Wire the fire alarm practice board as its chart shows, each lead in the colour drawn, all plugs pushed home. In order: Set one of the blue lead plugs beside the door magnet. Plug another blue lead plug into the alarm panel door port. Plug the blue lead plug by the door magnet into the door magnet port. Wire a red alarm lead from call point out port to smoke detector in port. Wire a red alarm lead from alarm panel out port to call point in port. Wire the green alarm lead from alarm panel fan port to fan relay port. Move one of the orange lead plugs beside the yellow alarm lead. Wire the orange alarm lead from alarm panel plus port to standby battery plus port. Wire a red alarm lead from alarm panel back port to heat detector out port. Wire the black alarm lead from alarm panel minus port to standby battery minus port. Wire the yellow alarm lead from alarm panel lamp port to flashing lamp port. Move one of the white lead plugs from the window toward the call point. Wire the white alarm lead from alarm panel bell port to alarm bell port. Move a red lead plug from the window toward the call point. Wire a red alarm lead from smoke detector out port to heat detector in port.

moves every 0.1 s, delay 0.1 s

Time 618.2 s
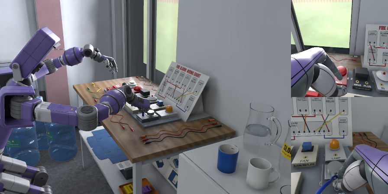C522 R494671634500586551600499503000t516538624i516554626m506545564r490543556e432640543 L443636724548583472438509422007t515469625i516438626m506456574r490460566e335627715

R500505500t499494500i499508500m500499509r500498508
R500501500500500500500t499493500i499509500r500498506
R500496500t499494501m500501503
R500491498t499498500i499502500m500500502
R500488495500500499500m500500501
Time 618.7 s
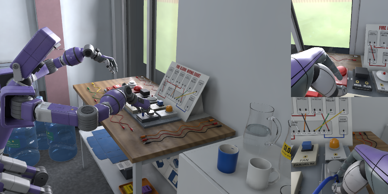C522 R494671633499586551600499503008t515530624i515563625m506544574r490540566e432640542 L444636724548583472438509422007t515469625i516438626m506456574r490460566e335627715

R500481492t500501500i500499500
R500473489t500501500i500499500
R500464489
R500457490e500479496
R501452491e500476499
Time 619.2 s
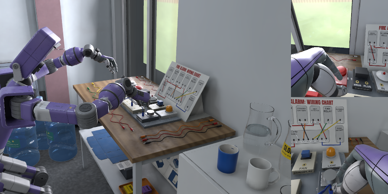C522 R494656629500586551600498503007t515531624i515562625m506543574r490540566e432635539 L444636724548583472438509422007t515469625i516438626m506456574r490460566e335627715

R500451491e500478502
R500461494e499482502
R500473495
R500486497
hold
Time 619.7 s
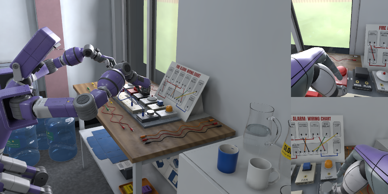C522 R494636625500586551600498503006t515531624i515562625m506543574r490540566e432625539 L444636724548583472438509422007t515469625i516438626m506456574r490460566e335627715

hold
hold
R498502499497499499500 L497502499502501502500
R495505499494498498500 L494504497505501505500
R490508498489497497500 L490507495510502508500
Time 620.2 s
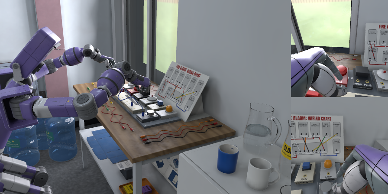C522 R494637624500588548600497504006t515531624i515562625m506543574r490540566e432624540 L443637724546585473437509422007t515469625i516438626m506456574r490460566e334627715

R486511497484496496500 L486510493513503511500
R484512497482496495500 L484512492514503512500
R483513497482495495500 L483513492514503513500
R483514497481495495500 L483513491515504514500
R484514497481495495500e500492506 L484513491515504513500
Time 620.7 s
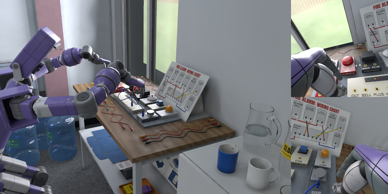C522 R486643622506597522599491514006t515531624i515562625m506543574r490540566e432622541 L434643721526596493431514429007t515469625i516438626m506456574r490460566e333625715

R483514497481495495500 L484513491515503513500
R483513497482496495500 L483514492514503513500
R484514497482496495500 L484514492514503513500
R484515498482496495500 L484514492515503514500e502494499
R485515498481495495500 L486514492515503514500e505494498
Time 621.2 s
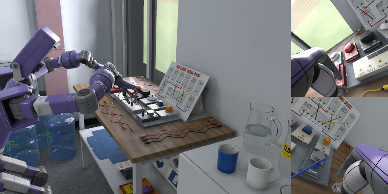C522 R478651619515598488596488525006t515531624i515562625m506543574r490540566e432620544 L424651718503598519424515437007t515469625i516438626m506456574r490460566e333624715

R486514498481495495500 L487513492515504513500
R488514498482496495500 L489514493514504513500
R490515499481496495500 L491515494514503513500
R491515499481496495500 L492515494515503514500
R491515500482496495500e500498516 L492515495515503514500
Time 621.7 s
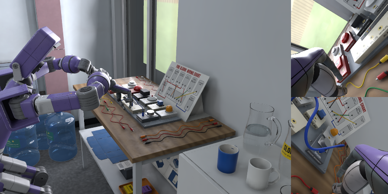C522 R472657617525588461593489536006t515531624i515562625m506543574r490540566e433619551 L418657715485589543417513445007t515469625i516438626m506456574r490460566e337623714

R490515499482495495500e499498517 L492515495515503513500e512500496
R490515499481495495500e499499518 L492515495514503513500
R490516499481496495500 L492516494514503513500
R491519499482496496500 L492520495514503513500
R494526499484496496500 L494526496513503511500
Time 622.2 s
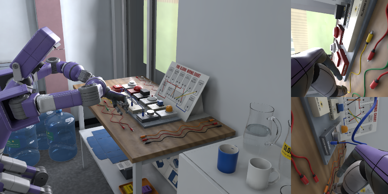C522 R467666615538565434588496547006t515531624i515562625m506543574r490540566e432619561 L412666713467565568412505453007t515469625i516438626m506456574r490460566e344624711

R496532500487497496500 L496531497511503509500
R498530500491498498500 L498530498507502507500
R499522500495499499500 L500522499504501504500
R499511500 L500512500e504503498
hold
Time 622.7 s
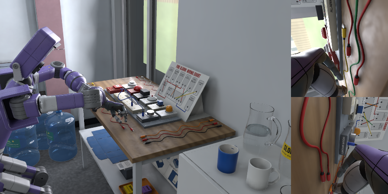C522 R466679615544550425586501551006t515531624i515562625m506543574r490540566e432626568 L411678713462550578410500457007t515469625i516438626m506456574r490460566e350630709

R500500500
Re500497499
hold
hold
R500503500 L500503500
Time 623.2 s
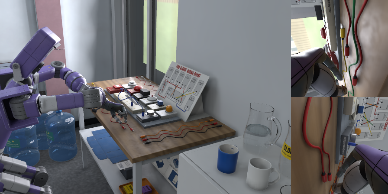C522 R465679615544550426586500551006t515531624i515562625m506543574r490540566e432626568 L411679713463550578410500457007t515469625i516438626m506456574r490460566e350630708

R500507500 L500508500
R500513501 L500513500
R500516501500499500500 L500515500
R500514501 L500514500
R500511500 L499511500
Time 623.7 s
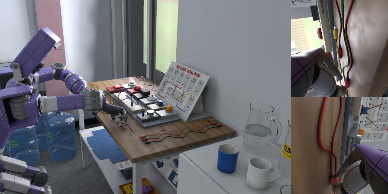C522 R465683615544550426586500551006t515531624i515562625m506543574r490540566e432629569 L411683713463550578410500457007t515469625i516438626m506456574r490460566e351633708

R500508500 L499508500
R500504500 L500505500
R500502500
hold
Li500500499
Lt501499499
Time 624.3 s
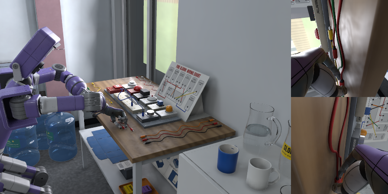C522 R465687615545550426586500552006t515531624i515562625m506543574r490540566e432631570 L410687713463550578410500457007t515469625i515438626m506456574r490460566e351635708

Rt500502500i500498500 Lt500495500i500504500
Rt500504500i500496500 Lt500494500
Rt501504500 Li501505500
Rt501504500i501494500 Lt501494500i501507500
Rt500504500i501494500 Lt501497499i501504499
Rt500502500 Lt501493497i501508497m500501499r500500499
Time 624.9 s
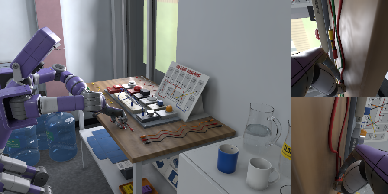C522 R466687615545550426586500552002t515535624i515561626m506543574r490540566e432631570 L411687713463550578410500457002t514464625i515440626m506456574r490460566e351635708

Rt501504499i501494498 Lt501489496i502512495m500500497r500500497
Rt501508497i502490496m500500497r500501498 Lt501488496i502514495
Rt501511496i502487495r500500497 Lm500500497r500500497
Rm500500497r500500497 Lm500500497r500500497
Rt501511497i502487496m500500497r500500497 Lm500500497r500500497
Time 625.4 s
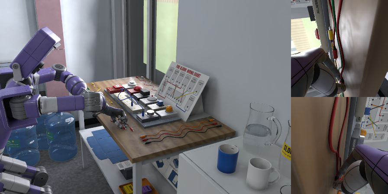C522 R466687615545550426586500552000t515537624i516559626m506544572r490541564e432631570 L411687713463550578410500457000t514463624i516441626m506456571r490460563e351635708

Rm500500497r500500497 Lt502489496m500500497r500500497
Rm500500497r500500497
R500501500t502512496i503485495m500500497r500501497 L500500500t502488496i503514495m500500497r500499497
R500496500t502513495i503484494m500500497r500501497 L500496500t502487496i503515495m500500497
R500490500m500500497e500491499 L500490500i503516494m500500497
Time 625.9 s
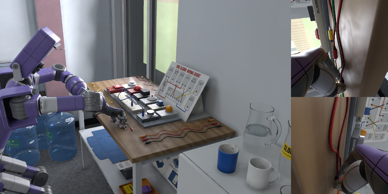C522 R466687615545550426586500552000t515537624i516559626m507544568r490541559e432631570 L411687713463550578410500457000t515463624i516441626m507456566r490460558e351635708

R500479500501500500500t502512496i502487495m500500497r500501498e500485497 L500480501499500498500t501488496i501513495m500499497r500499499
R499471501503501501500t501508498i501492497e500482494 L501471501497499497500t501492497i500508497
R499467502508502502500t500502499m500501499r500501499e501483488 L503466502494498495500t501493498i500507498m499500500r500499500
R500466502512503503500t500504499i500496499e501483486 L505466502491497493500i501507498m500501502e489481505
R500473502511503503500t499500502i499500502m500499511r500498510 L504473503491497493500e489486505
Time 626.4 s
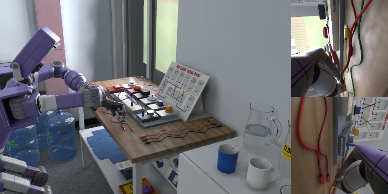C522 R465675616543555429586498551000t515541623i517553624m507544564r490542556e432624567 L411675713464555575410502456000t515463624i516441626m506455563r490458557e348629709

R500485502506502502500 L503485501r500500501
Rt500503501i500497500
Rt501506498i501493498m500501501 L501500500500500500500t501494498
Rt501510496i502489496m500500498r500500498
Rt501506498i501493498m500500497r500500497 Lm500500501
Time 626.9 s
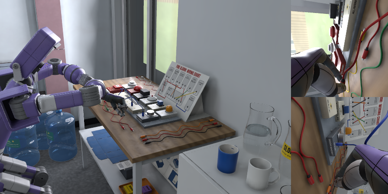C522 R465669617539563433588496548000t514541625i516552626m507543574r490540566e432621564 L413669713466563570412504453000t515463624i516442626m507456564r490458558e346625710

Rm500500497r500500497
Rm500500497r500500497
R500503500498500500500t501503498i501497499m500500499r500500499
R499507499496500499500t501497499i500504500m500500502r500500502e499498505
R499514498493500498500t501492499i499511500m500500504r500500504e498498511
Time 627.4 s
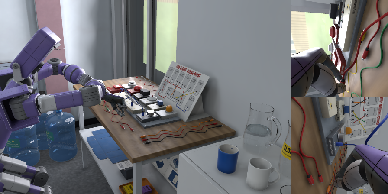C522 R465669616539563433588497548000t514540625i517551625m507543570r490540562e432621564 L413669713466563570412504453000t515463624i516442626m507456565r490458558e346625710

R498520498491500497500t500492500i498515501e497500517
R498521498491500497500i499509499e498507515
R499517499493500498500e499509511
R500510499
R500505499499500500500
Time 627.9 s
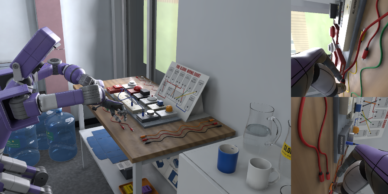C522 R465677615542551425588499548007t515531624i516563625m507543574r490540566e431623571 L413669713466563570412504453000t515463624i516442626m507456565r490458558e346625710

hold
hold
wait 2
R500503501
R500507501
R500512501
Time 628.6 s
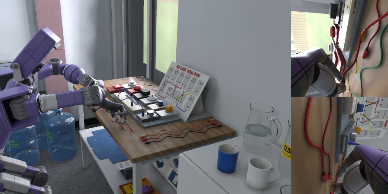C522 R464679615542550424588500548007t515531624i516563625m507543574r490540566e431624571 L412669713466563570412504453000t515463624i516442626m507456565r490458558e346625710

R500515500t500501500
R500515500
R500512500
R500508500
R500505500
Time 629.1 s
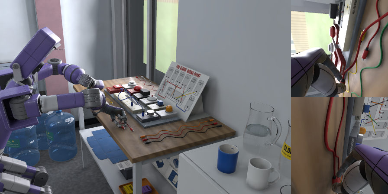C522 R465686615542550424588500548006t515532624i516563625m507543574r490540566e431628573 L413669713466563570412504453000t515463624i516442626m507456565r490458558e346625710

hold
hold
Rt500505500i500496500
hold
Rt501505500i501495500
Rt501505500i501494500
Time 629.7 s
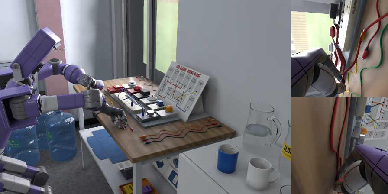C522 R465687615542550424588500548002t514535625i515561626m507543574r490540566e431629573 L412669713466563570412504453000t515463624i516442626m507456565r490458558e346625710

Rt500501500i500497500
Rt501505498i501494498
Rt501509496i502490496m500500497r500500497
Rt501512496i502487495
Rm500500497r500500497
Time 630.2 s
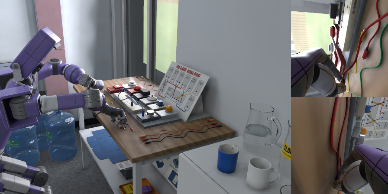C522 R465687615542550424588500548000t515537624i516560626m507544573r490540565e431629573 L412669713466563570412504453000t515463624i516442626m507456565r490458558e346625710

Rm500500497r500500497
Rm500500497
Rm500500497r500500497
hold
R498497499t502512496i502486495m500500497r500501497 L500497500
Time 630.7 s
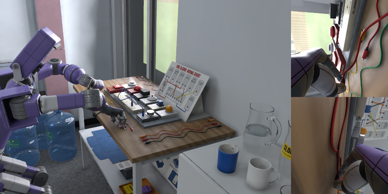C522 R465687615542550424588500548000t514538624i516559626m507544568r490541560e431629573 L412669713466563570412504453000t515463624i516442626m507456565r490458558e346625710

R493491497t502513496i503485495m500500497 L500491500
R489481495t502511496i502488496m500500497r500501498e500483495 L500482500
R484471495502500501500t501507498i501492498m500501497r500501498e497466497 L501472500499500499500
R485465499506502502500t501506498i501493498m500501499r500501499e495459497 L502470501496499496500e497491500
R488465505511503503500r500501500e493461497 L504473503491497493500e494490503
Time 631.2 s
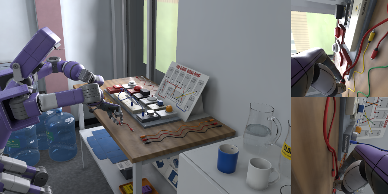C522 R459678614542552426587499549000t515537624i516559626m507545563r490542556e431621571 L413660713467565569412504453000t515463624i516442626m507456565r490458558e345622710

R492468511515504504500t501508498i501491497e493468495 L505479504488497491500e491490504
R494469515518505505500t501507498i501493498e495477492 L506481504488497490500e491493504
R494470516519505505500t501506498r500500501 L506483504487496489500
R495470516519505505500m500500501 L507483504486496489500
R495470515519504505500 L507483505486497489500
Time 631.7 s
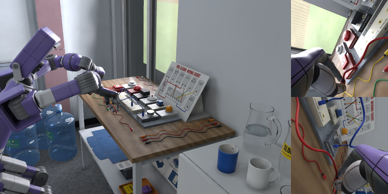C522 R455662621532575442591493540000t515537624i516559626m507545564r490543557e428606568 L416650714476583550416508446000t515463624i516442626m507456565r490458558e341619712

R495471515519504505500 L507483505487497488500
R495471515519504505500 L506484504487496488500
R495471515519504505500 L506484505487496489500
R495472515519504504500e497491493 L506484505487497489500
R495472515519505504500 L506484505486497489500
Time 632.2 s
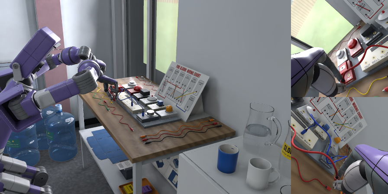C522 R451647630520593470595489530000t515537624i516559626m507545564r490543557e428603562 L420641716492596527422511438000t515463624i516442626m507456565r490458558e337618713

R493475519518505505500 L507486505487496489500
R491480526518504505500 L511489506487496489500e496500501
R488488535517503504500 L515493507488497490500
R485493544517504504500 L519496509488497490500
R482496551517504504500t501508498i501492497e495503531 L522499509488497490500
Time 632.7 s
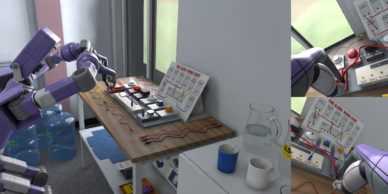C522 R446636645511599501598489519000t515537624i516559626m507545564r490543557e427601564 L427635718510599503428510431000t515463624i516442626m507456565r490458558e335619714

R481498552517504504500t501509497i501490496e493503533 L523499510488497490500t501493498i501508497
R481498552517503504500t501511496i501489496m500500499r500500499e492505533 L522499510488496489500t501492498i502510497m500500499
R481498552517503504500t501512496i501488496e491507533 L522499509488496489500t501490497i502511496m500499498r500499499
R481499553518504504500t501513496i502487496e489507533 L522500509488497490500t501488496i502512496
R482499551517504504500t501514495i502486495 L522499509489497490500t502487496i502513496r500499499
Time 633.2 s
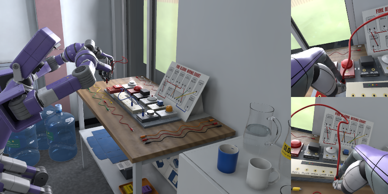C522 R436635674504595531599493509000t515537624i516559625m507545564r490543556e423604582 L440635723529594482434506425000t515463624i516442625m507455564r490457557e340622713

R484499545515503503500m499500499 L520500508490497491500t502488496i502511496m500500499r500500499
R488499533512502502500 L514499506493498493500t502487496i502513495
R492499520508502501500 L509500503496498496500t501489497i501511496
R497500509t501511496i502488496 L504499501498499498500t501493498i501507498
R500500502501500500500t501507498i501493498 Lt501494498i501506498m500500501r500500501
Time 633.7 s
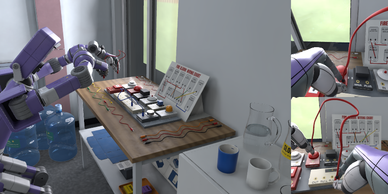C522 R429634694502587550600497503000t515537624i516559625m506545563r490543556e417607595 L448634725540587471438502422000t515463624i516443625m507455563r490457556e344624711

Rt501506498i501494498m500500501
R500500499r500500501 Lm500501502r500501501
Rm500500502 Lr500501501
hold
hold
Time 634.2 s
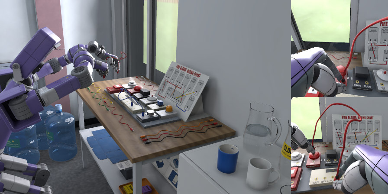C522 R429634694502587550600497503000t515537624i516559625m506545564r490543557e417608596 L448634725540587470438502422000t515463624i516442625m507456565r490458557e345624711

hold
B501502500
B504506500
B508512500
L500501502 B512518500
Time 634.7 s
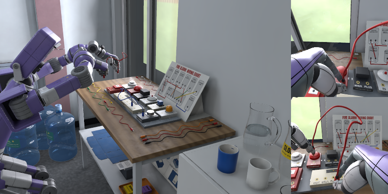C522 R429634695502586550600497503000t515537624i516559625m506545565r490543557e417608597 L448634727540587471438503422000t515463624i516442625m507456565r490458558e345624712

B516524500
B519528501
B521532501
B523534501
B524536500
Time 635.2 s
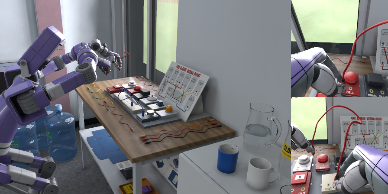C522 R431634712501586550600497503000t515537624i516559625m506545565r490543557e419608612 L450634744540587471438502422000t515463624i516442625m507456565r490458558e346624728

B524536500
B523535500
B522533501
B521530501
B518526500
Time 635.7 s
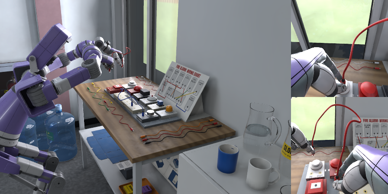C522 R434634735501587550600497503000t515537624i516559625m506545565r490543557e422608635 L452634767541587471438502422000t515463624i516442625m507456565r490458558e349624750

B515522500
B511517500
B507511500
hold
Rt500506499r500499501
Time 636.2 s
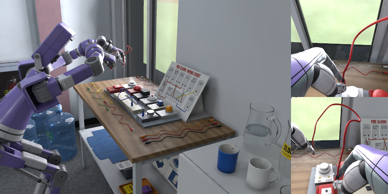C522 R435634747501587550600497503000t515537624i516559625m506545565r490543557e424608648 L454634779540587470438502422000t515463624i516442625m507456565r490458558e350624763

hold
hold
hold
hold
hold
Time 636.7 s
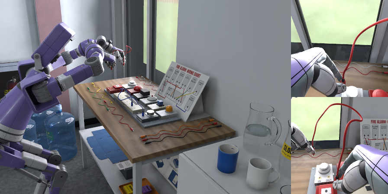C522 R435634746501587550600497503000t515537625i516559625m506545565r490542558e424608648 L454634778541587471438502422000t515463624i516442625m507456565r490458558e350624763

hold
hold
hold
hold
R500509500t500507498i501492498 L500509500t500492498i501507498
R500520499t500508497r500501499 L500520499i501508497
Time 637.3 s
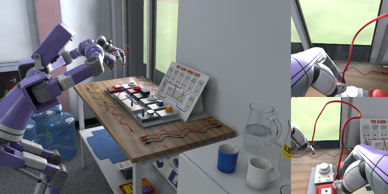C522 R435634746501587550600497503000t515537625i516559625m506545565r490542558e424608648 L454634778541587471438502422000t515463624i516442625m507456565r490458558e350624763

R500535499t500509497i501491497m500500499 L500535499t501491497m500499499r500499499
R500544499r500501499e508521498 L500544500
R500549499r500500499 L499549499
R500544499m500500499 L499543499m500500499r500500499
R499532499e503515500 L500532499
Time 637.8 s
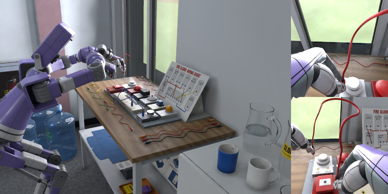C522 R435653746502587550600496503000t515537624i516559625m506545564r490543557e427617647 L454653778540587471438502422000t515463624i516442625m507455564r490457557e346633765

R500521499 L500521500
R500509500t501510497i502490497 L500509500
Rt501509497i501491497
hold
hold
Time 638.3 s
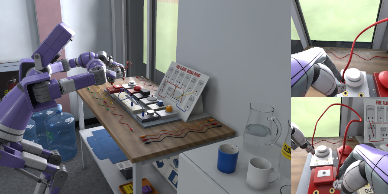C522 R435663746501586550600496503000t515537624i516559625m506545563r490543556e428622647 L454663777541587471438502422000t515463624i516442625m507455563r490457556e345638766

hold
hold
hold
hold
hold
